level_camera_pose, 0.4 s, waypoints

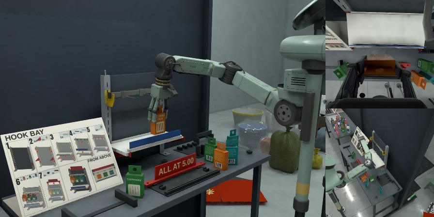R -17 314 1404, -11 99 12, 71 0 70, 65. Base. Camera 575, 0 19 98, 100 0 0
R496579601489599512571500570065 B500500500

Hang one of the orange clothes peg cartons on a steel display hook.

R479565593488598513573500569061
